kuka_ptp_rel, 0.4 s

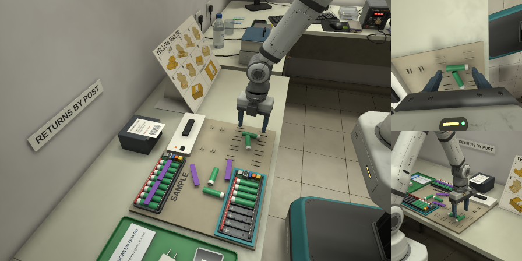R joints 5 31 121 0 28 97, 505 -37 816, 0 0 -100, -98 20 0, 73. Torso joints 456. Base. Camera 515 664 1408, 20 -72 -66, -97 -23 -5

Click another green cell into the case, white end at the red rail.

PTP_REL {A1 -0.15, A2 1.51, A3 0.22, A4 -0.02, A5 -1.74, A6 0.17}
